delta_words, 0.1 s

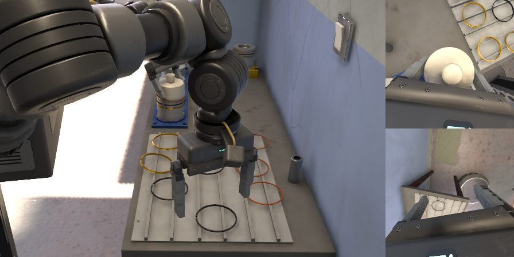R 41 429 556, 0 100 0, -90 0 -44, 110. L -62 589 1374, 42 86 -30, -60 2 -80, 99. Base. Camera 700, 1 47 88, 100 -2 0

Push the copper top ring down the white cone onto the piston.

R right 2 up 1 away 3 tipaway 0 L left 2 down 15 away 2 tipleft 1 close 1 B500500500
